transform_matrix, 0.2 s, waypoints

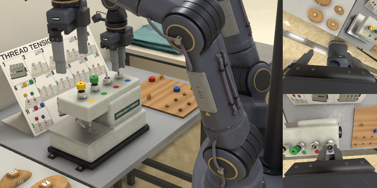R 473 -205 234, 0 0 -100, -33 -94 0, 24. L 424 222 430, 0 0 -100, 0 -100 0, 110. Base. Camera -12 1118 808, 27 -86 -43, -96 -28 -3
right matrix: 0.943 -0.334 0.005 0.473 -0.334 -0.943 -0.002 -0.205 0.005 0.000 -1.000 0.234; gripper: 0.024
left matrix: 1.000 0.000 -0.002 0.424 0.000 -1.000 0.000 0.222 -0.002 0.000 -1.000 0.430; gripper: 0.110
base: 0.000 0.000 0.000

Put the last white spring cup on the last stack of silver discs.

right matrix: 0.942 -0.334 0.005 0.473 -0.334 -0.942 -0.002 -0.205 0.006 0.000 -1.000 0.229; gripper: 0.014
left matrix: 1.000 0.000 -0.001 0.424 0.000 -1.000 0.000 0.223 -0.001 0.000 -1.000 0.430
